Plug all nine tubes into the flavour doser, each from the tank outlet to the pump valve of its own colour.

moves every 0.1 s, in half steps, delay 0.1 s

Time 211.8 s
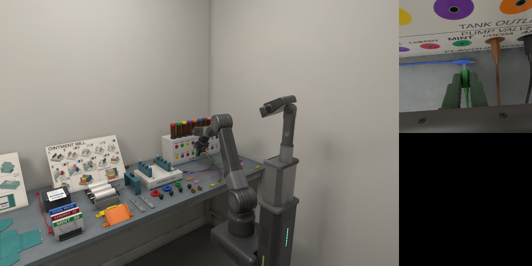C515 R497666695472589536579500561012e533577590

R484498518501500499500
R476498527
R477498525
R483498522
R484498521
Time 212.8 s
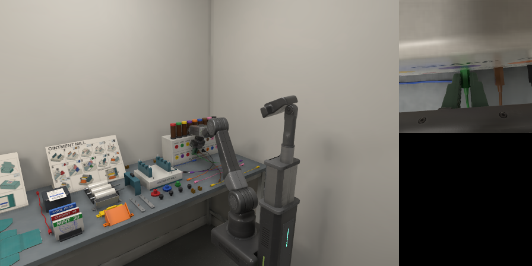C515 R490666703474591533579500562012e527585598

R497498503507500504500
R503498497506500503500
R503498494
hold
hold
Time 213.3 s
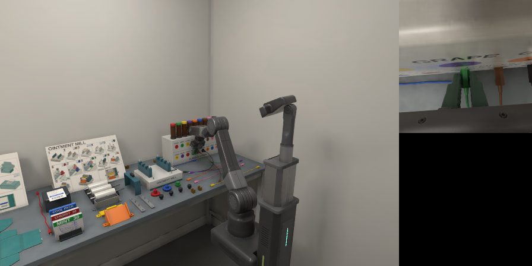C515 R490666703473589536579499561012e528583597

hold
hold
hold
R501496496
hold
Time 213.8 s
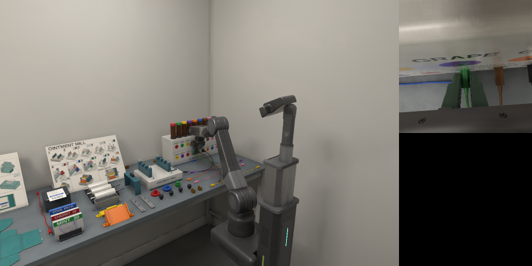C515 R490666703473589536579499561012e528583597

hold
hold
R501496496499500499512
hold
hold
hold
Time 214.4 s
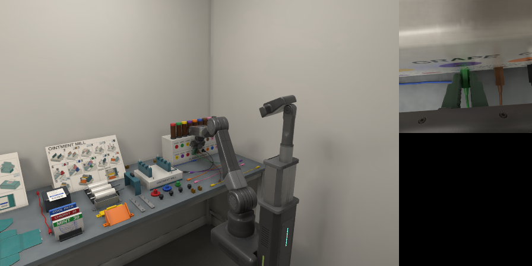C515 R490666703473590535579499561012e528583597

hold
hold
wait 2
R501498499
R507482490
R513462482501498501500
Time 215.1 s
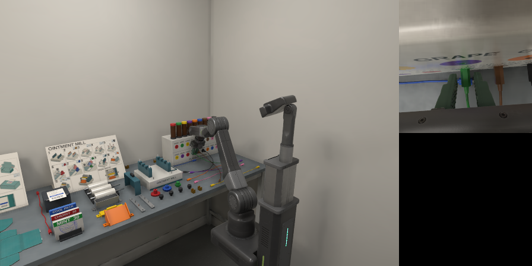C515 R490665703473590535579499561024e528583597

R517458469501488501500
R516466456500474500500
R509476449500466500500
R504484443500464500500
R499490442500464500500
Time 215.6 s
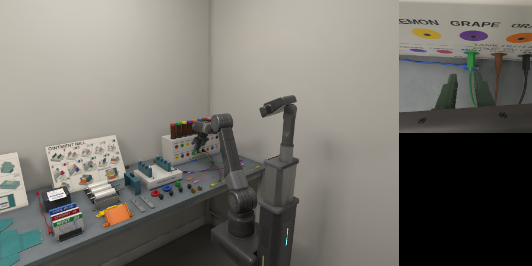C515 R494657694467589531567499574024e534576589

R498494441500464500500
R495498441500466500500
R494500439499466501500
R492502438497464500500
R492502440500464500500
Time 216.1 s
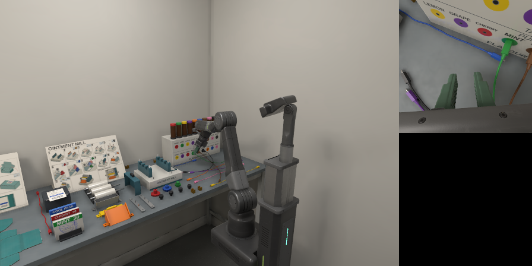C515 R493656678458589518539499592024e537572581

R491506439500466500500
R494510439500466500500
R494512442500464500500
R492516443500464500500
R492520443499466501500
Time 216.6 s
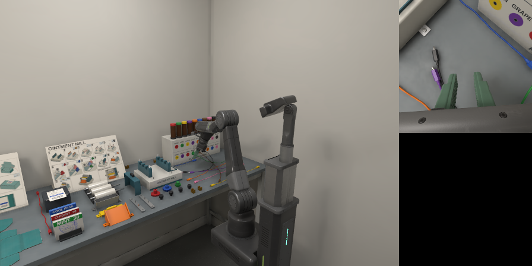C515 R491659660455589502502499600024e539569576

R495526446499466501500
R496532450500468500500
R496536456500470500500
R498524472500480500500
R499510487
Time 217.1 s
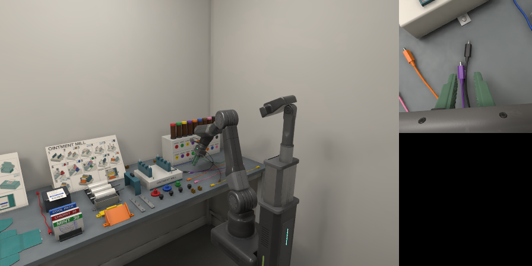C515 R489666648456589489474499597024e538569575

hold
hold
R473504484499508499500
R447514468499516499500
R444524465
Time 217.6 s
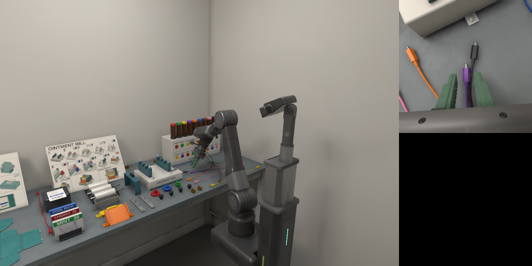C515 R487669645456589488473500596024e536569575

R459532473500504500500
R479536484
R492532494
R497522508
R497510520
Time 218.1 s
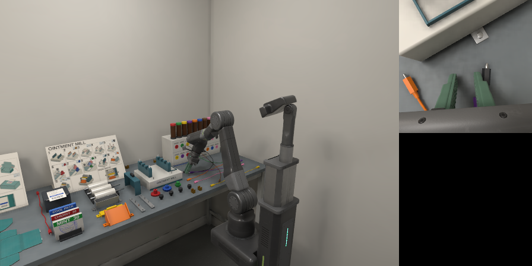C515 R477677639456589490478500598024e532570575

R495502527
R498500527
R508498511
R518496496
R528498495
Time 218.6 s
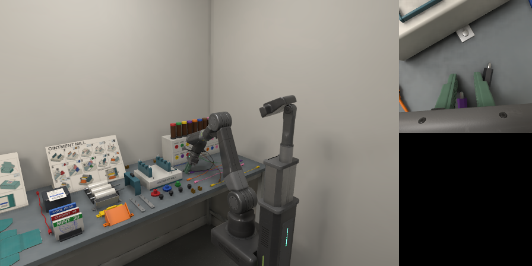C515 R477679645456589490478501598024e530572579

R534498503
R537500506
R532500505
R521500502
R510502499
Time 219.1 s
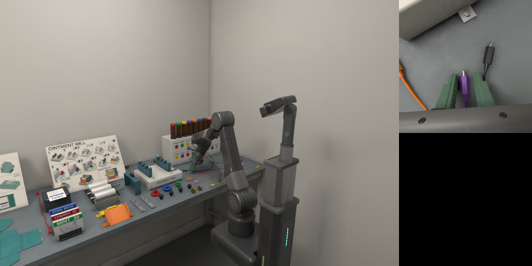C515 R485679646456589490478500598024e534571579

hold
hold
R501498499500500500476
hold
hold
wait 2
